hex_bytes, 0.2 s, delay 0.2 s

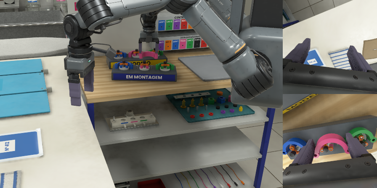R 51 646 1928, 0 100 0, 100 0 0, 78. L -166 464 995, 0 100 0, -23 0 -97, 94. Base. Camera 770, 1 42 91, 100 -2 0

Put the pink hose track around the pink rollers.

7F77EF8077F68048193B3800800800800800800000800800800
